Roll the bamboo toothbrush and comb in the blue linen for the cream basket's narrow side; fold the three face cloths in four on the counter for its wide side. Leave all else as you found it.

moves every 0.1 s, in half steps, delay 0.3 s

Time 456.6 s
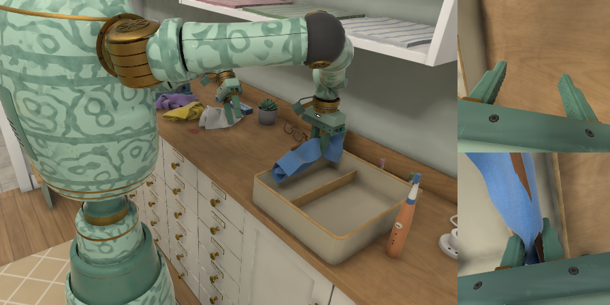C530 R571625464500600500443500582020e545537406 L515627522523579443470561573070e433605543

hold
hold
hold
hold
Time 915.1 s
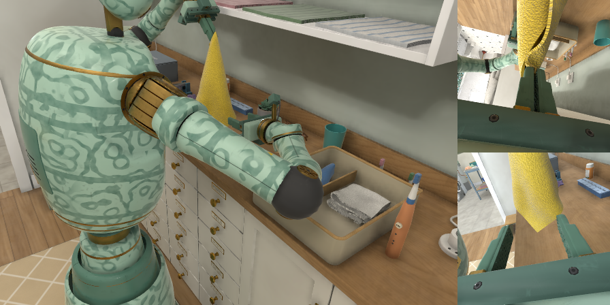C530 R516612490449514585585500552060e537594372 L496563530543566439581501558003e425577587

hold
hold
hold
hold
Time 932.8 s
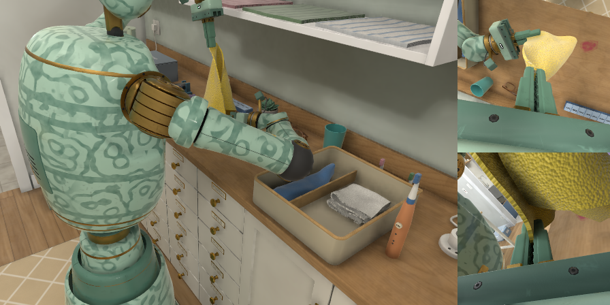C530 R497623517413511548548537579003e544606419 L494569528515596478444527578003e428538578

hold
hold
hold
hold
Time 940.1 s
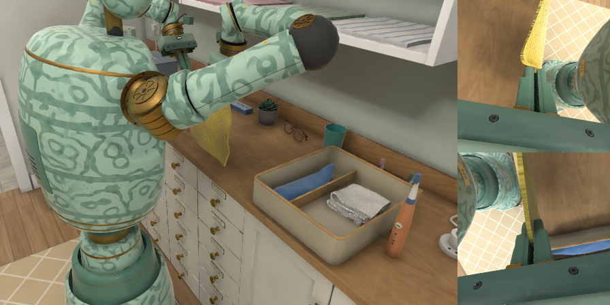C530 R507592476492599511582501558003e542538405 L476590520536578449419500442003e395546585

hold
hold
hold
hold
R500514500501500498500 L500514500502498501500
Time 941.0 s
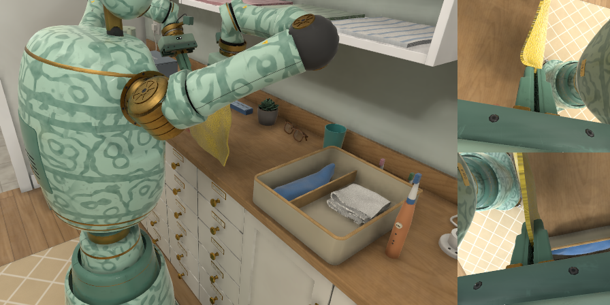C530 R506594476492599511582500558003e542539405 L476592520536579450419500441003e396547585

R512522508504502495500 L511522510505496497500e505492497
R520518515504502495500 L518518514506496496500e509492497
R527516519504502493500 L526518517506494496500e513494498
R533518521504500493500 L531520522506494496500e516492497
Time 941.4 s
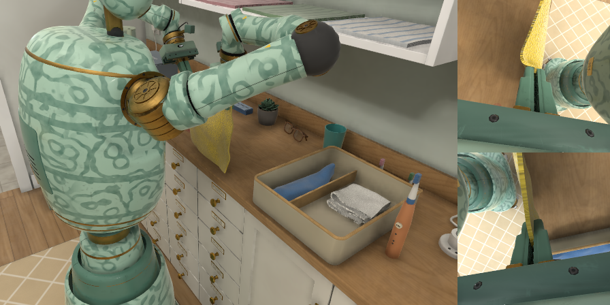C530 R509599478495599513582496557003e543541406 L478597521538580453420502440003e397546585

R534520524504500493500 L532520523506494496500e517496499
R532524523506502494500 L531524522506496496500e518502502
R531530521506502494500 L529530522506498496500
R532534523504500493500 L531536522508498494500
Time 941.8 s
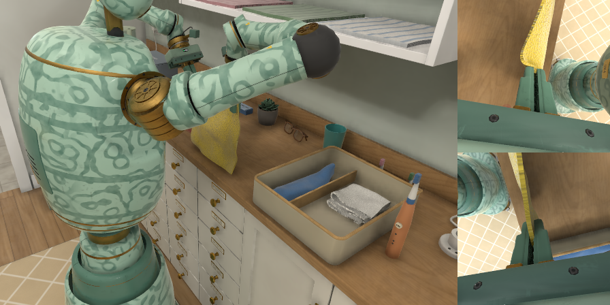C530 R515603482499599516582492557003e544543408 L484601525542580457422507437003e401545585

R531538522502500492500 L531538522508500494500
R532538523 L531540522505502497500
R533542521 L532544523507504498500
R534542524 L532544523507504498500
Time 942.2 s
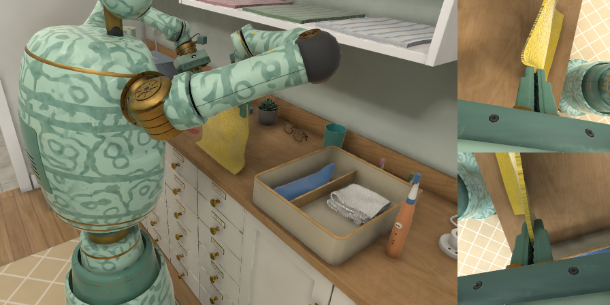C530 R522610487504598519582486556003e546546411 L491607530545581461423513437003e406547586

R534544524 L534544524507504498500
R532542523 L532542525506506500500
R534542524502500501500 L532542525506506500500
R534542524499500502500 L534542524506506500500
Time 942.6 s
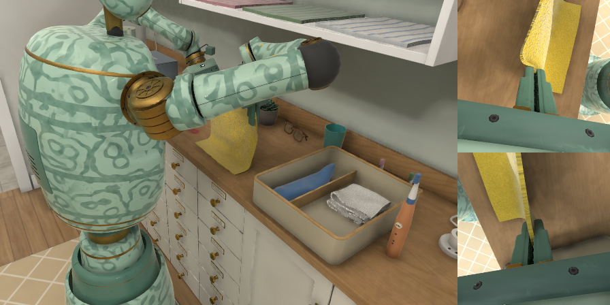C530 R529618492505598519582485556003e548551415 L498616535545582463421516440003e413552587

R532540523499500504500 L534542524503508503500
R531538522498500506500 L532538523503508505500
R531538521496500507500 L531536522501508504500
R531534521496498507500 L531534522501510504500
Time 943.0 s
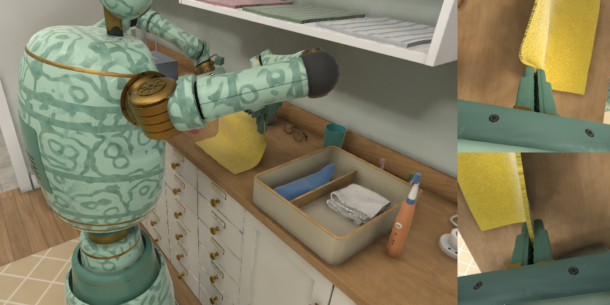C530 R537627497503598518582487556003e549557419 L506625540542583464418517445003e421557587

R529532522496498505500 L531532522501508503500
R527528519497500503500 L529528520501506503500
R526526517499500504500 L525526519501506503500
R524524516499500504500 L525524519502506501500
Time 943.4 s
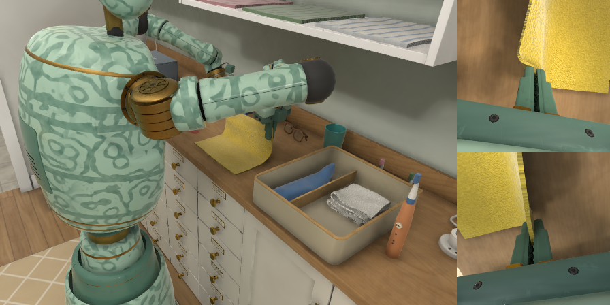C530 R544635502498599515582493557003e549562425 L513633545536585461414514451003e429564586

R524522516 L524524518502506501500
R522520518497500501500 L522522516499504502500
R520518515 L520518515499504502500
R519516512499500502500 L520516515502504501500
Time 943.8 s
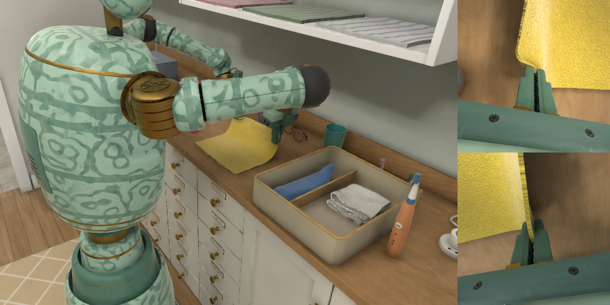C530 R549641506495599513582497557003e549566430 L519638550533586460411513455003e435570584

R517516512499500502500 L519516512502504501500
R517516512499500504500 L519516512500504500500
R515514511 L515514513500504500500
R508508507 L508510507
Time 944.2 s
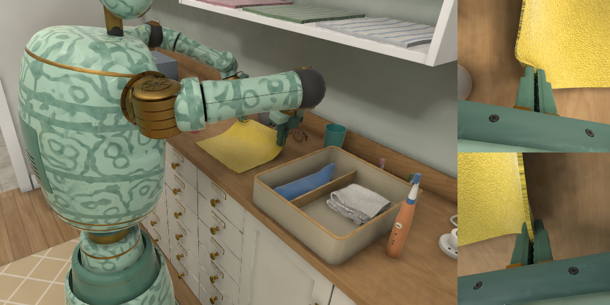C530 R554644509494599512582498557003e548569434 L523642553530586459410512458003e438573582

hold
hold
hold
R497494497 L496496499503502499500
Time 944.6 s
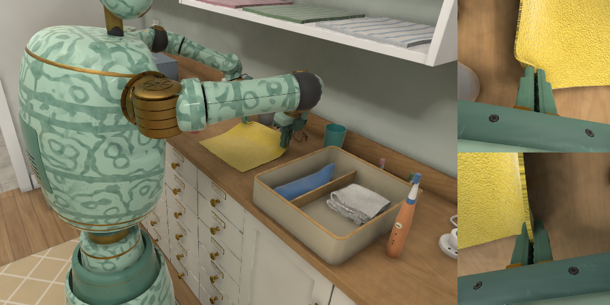C530 R557647512492599511582500557003e548571437 L526645555529586458409511460003e442576580

R494488494 L491492495503504497500
R490484493 L488488492
R488482492501500498500 L487486489501504498500
R489482490 L487482489503504497500e487472506
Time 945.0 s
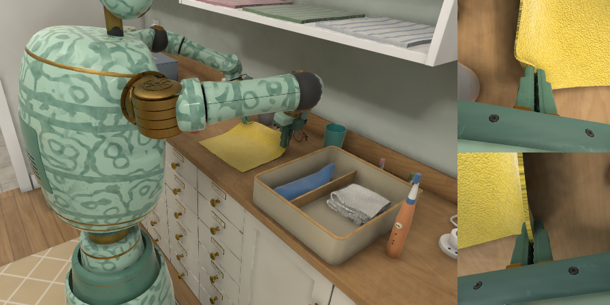C530 R557646511492599511582500557003e548571437 L526644555529586459409512461003e442576580

R487482487501500498500 L485480489504504495500
R485482487501500498500 L483480486504504495500
R483482488501500498500 L480482485504504495500
R480482485501500496500 L478482484504504495500
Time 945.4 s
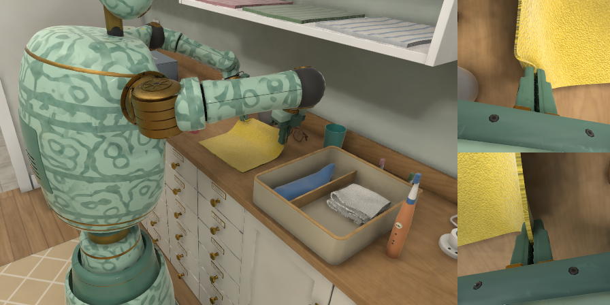C530 R554642510493599512582499557003e548568434 L524641553530586460408515463003e439572582

R478482482503500497500 L476482482504504495500
R475482479504500495500 L473480479506506494500
R471482478504502495500 L470482476507504492500
R470482476504502493500 L466482474507504490500
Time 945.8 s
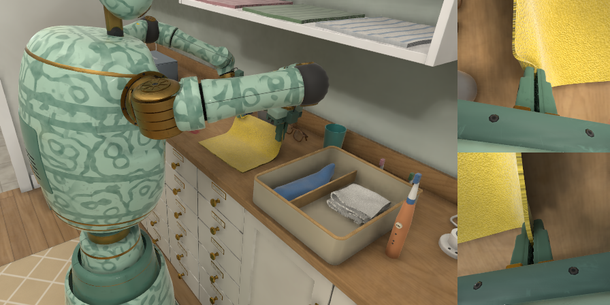C530 R550637506496599514582495557003e549564428 L519636549533586461408520466003e433567584

R468486475504502493500e499474470 L463486471509504490500
R468494475504500493500e498476472 L463494471509502492500
R468502475505500491500 L464502474509502492500
R468510475505502491500 L464510474507502490500
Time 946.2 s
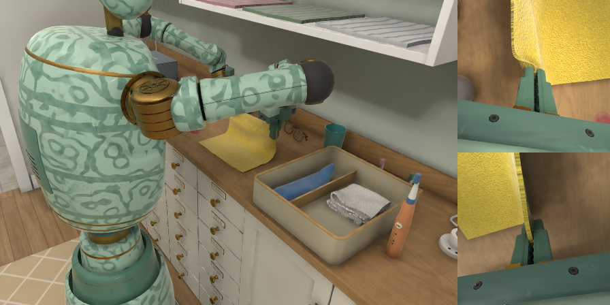C530 R544633502501599517582489556003e549560422 L512631544538586465409528470003e426562586

R468516475505502491500 L466516474507500492500
R469520478506502494500 L468520475507500492500
R473522479506502494500 L470524476507500492500
R477522480504500493500 L473524479506500494500
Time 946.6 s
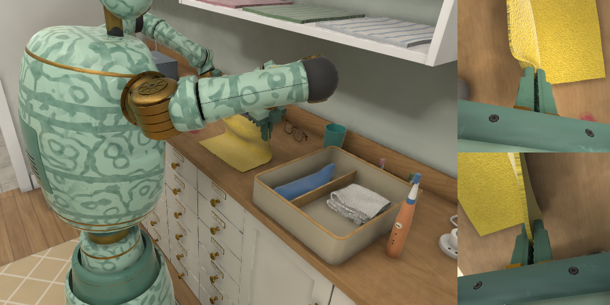C530 R537633496507598521582482555003e550558417 L505632538544585470411536473003e422560587

R478524482504500493500 L476524482506500494500e490528505
R480526485504502493500 L480524483506500494500e484540510
R483526486504502495500 L482526484506500496500e485552508
R487522487501500496500 L486524485503500497500e481562506
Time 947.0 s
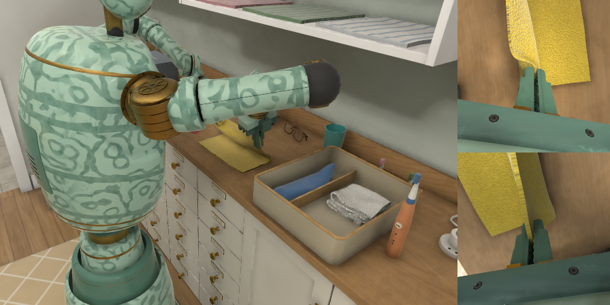C530 R532637492512596524581477554003e550560415 L499636534548584474413542475003e420562588

R489522490501500496500 L487522489501498496500e473574504
R488522492503500497500 L489522494501498496500e472568502
R490520493503500497500 L491520495e478558497
R492518493 L492518493503498499500e484544497
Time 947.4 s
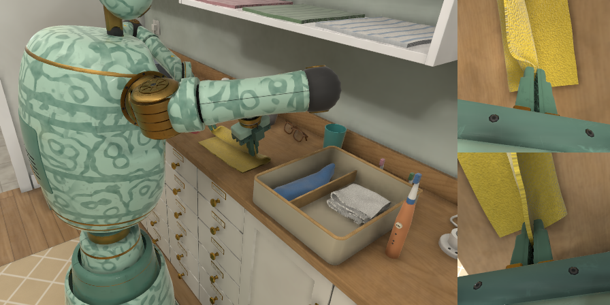C530 R528642489515595527580472552003e550563415 L495641530551583477414546476003e416578589

R494518494501500498500 L491518495e489532496
R497512497 L497514497501500498500
hold
L500502500
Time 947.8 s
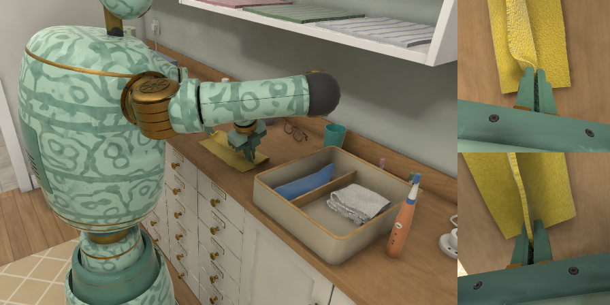C530 R526646488517594528580470552003e551566416 L493645529552583478415547476003e412589589

hold
L498502499
hold
R499504497501502498500 L496504499501500498500
R497506497501502496500 L497506497501500496500e490510499
R495508496503500497500 L495508496500500494500e484520497
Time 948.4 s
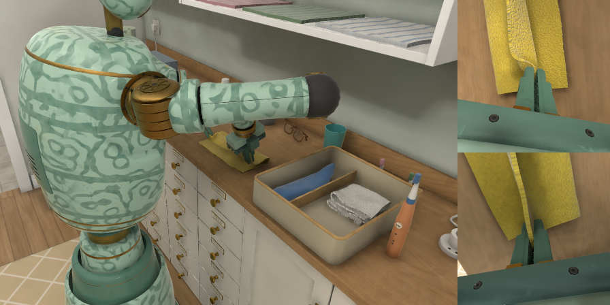C530 R526647487517594528580470552003e551566416 L493646529552582478415548476003e412590588

R493508496504500495500 L493508496501500492500e480522498
R492510493504502495500 L492510493501500490500e477524495
R492510493504502493500 L492510493502498488500e475524494
R490508493504500493500 L492510493500498487500e475522494
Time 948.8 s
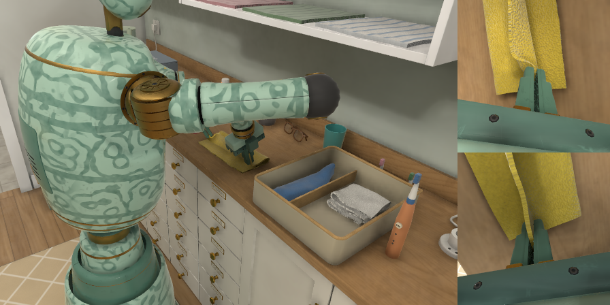C530 R525648487519594529580468551003e551567416 L492647528555581478417550476003e409594588

R492508493504500495500 L492508493501500490500e477520495
R495508496504502495500 L493506496501500492500e478516495
R495506496504502495500 L493506496500500494500e484510497
Le492504499
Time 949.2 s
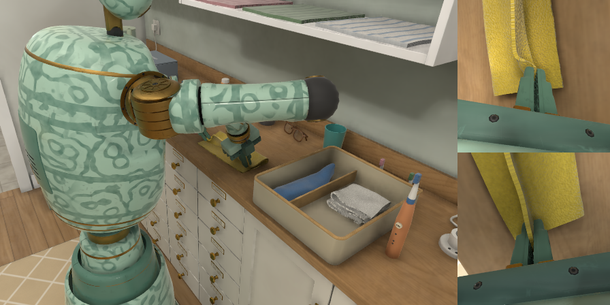C530 R523650485523592532578463550003e551569417 L491648527562576479421557476003e403600586

R499502497
hold
hold
R506492502500500500522 L503492505500500500522e497496501
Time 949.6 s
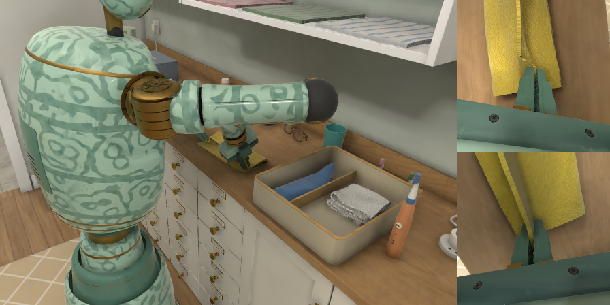C530 R523650485526591533578460548003e551569418 L490649526564574479423560476003e401602585

R511480506500500500528 L508480509500500500528e497496501
R508472502499502502500 L502474513504504501500
R503470497499502504500 L491476514505508504500
R498470493498504506500 L484480516507512504500
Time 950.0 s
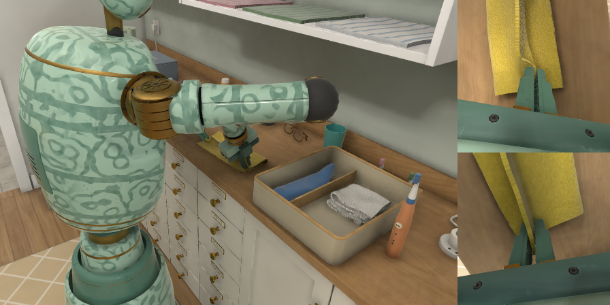C530 R524648485526591533578460548031e551568417 L490647527564574479423560476030e401602585

R494470492498506508503 L482482517509514505503
R493470489498506508500 L478486522510516507500
R493472489498506508500 L474488523510516507500
R496482492498508508500 L479488520510514507500
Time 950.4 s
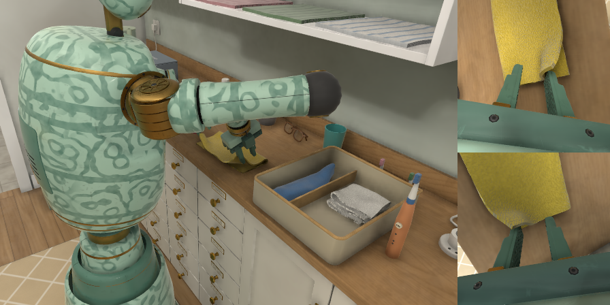C530 R524641484523592531581464546034e551563413 L488642531560577478420558486034e398596587

R499490497499512508500 L486486517508512507503
R503496499499514508500 L488486517508512507500
R503498499499516508500 L488486519510514509500
R502496501499518508500 L484482522511516510500
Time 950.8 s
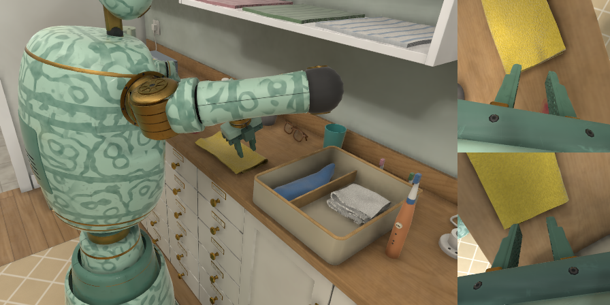C530 R523636483519594529586470541034e550561410 L483638535553582478416554499037e395590589

R502496501499518510500 L483480528511516510504
R502494501501520511500 L479480533513518513500
R504494501501522511500e497488497 L476480536515520513503
R504496501498522512500 L474478542517522514500
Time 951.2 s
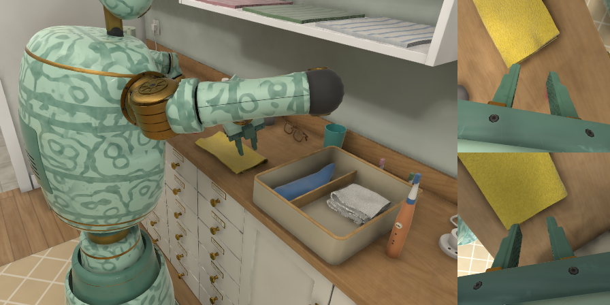C530 R524635483516595526592476530034e550562410 L480634540545587479413548513041e394585589

R501496503499524515500 L469476549518524516503
R501498503499528515500 L468476553518526516500
R504498501499530515500 L466476558516528516503
R503500503499530515500 L463478562514530515500
